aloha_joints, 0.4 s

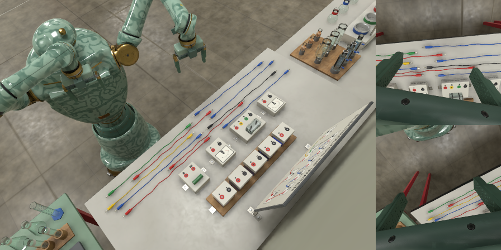R joints 142 5 -76 108 -86 113 -109, 283 36 1107, 0 0 -100, 0 100 0, 110. L joints 40 142 -26 117 164 -95 27, 316 474 1067, 0 0 -100, 0 100 0, 110. Torso joints 207. Base. Camera 1055 213 1854, -51 13 -85, 42 90 -11
[0.704, 2.474, -0.454, 2.036, 2.859, -1.659, 0.470, 1.00, 2.486, 0.092, -1.326, 1.880, -1.501, 1.978, -1.901, 1.00, 0.207, 0.000, 0.000, 0.000]

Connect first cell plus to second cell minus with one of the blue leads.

[0.706, 2.473, -0.457, 2.035, 2.859, -1.660, 0.469, 1.00, 2.487, 0.090, -1.326, 1.878, -1.500, 1.979, -1.901, 1.00, 0.207, 0.011, 0.082, 0.063]
